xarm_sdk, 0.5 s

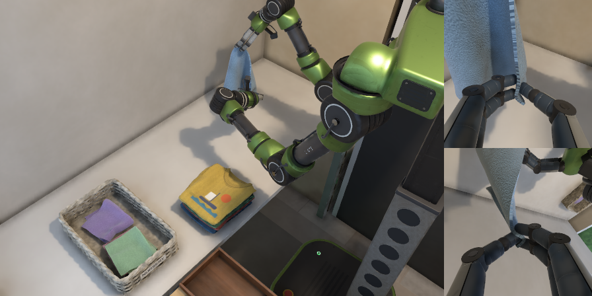R 681 -139 1182, 38 49 -78, -55 80 23, 0, tips 0 -4 141, 12 4 143, -12 4 144. L 598 -116 1012, 38 -80 -46, -90 -43 0, 0, tips 0 9 143, 12 -9 145, -12 -7 144. Base. Camera -140 978 2050, 44 -54 -72, -77 -64 1
right.set_servo_cartesian([681.4, -139.3, 1181.6, 163.6, 35.2, -155.0])
right.set_gripper_position(0)
right.move_thumb(0.0, -4.4, 141.0)
right.move_index(11.5, 3.6, 143.4)
right.move_middle(-11.5, 4.0, 143.7)
left.set_servo_cartesian([597.5, -115.6, 1012.4, -179.9, -62.3, -64.5])
left.set_gripper_position(0)
left.move_thumb(0.0, 8.5, 143.0)
left.move_index(11.5, -8.7, 145.1)
left.move_middle(-11.5, -7.4, 144.2)
base.move(0.0, 0.0, 0.0)

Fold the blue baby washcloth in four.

right.set_servo_cartesian([683.9, -136.9, 1169.2, 158.2, 30.6, -170.8])
right.move_thumb(0.0, 15.8, 128.3)
right.move_index(11.5, -12.2, 134.7)
right.move_middle(-11.5, -13.4, 134.0)
left.set_servo_cartesian([577.0, -80.4, 1020.2, -175.3, -57.2, -62.6])
left.move_thumb(0.0, -16.2, 127.3)
left.move_index(11.5, 12.3, 134.2)
left.move_middle(-11.5, 11.2, 134.4)
base.move(0.0, -0.1, 0.0)
